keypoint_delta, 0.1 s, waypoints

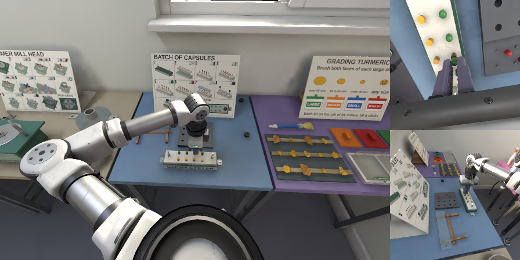R 4 543 362, 0 100 0, 4 0 100, 9. Base. Camera 610, 0 76 65, 100 0 0

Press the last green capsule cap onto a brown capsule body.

R500504500500499504500499495
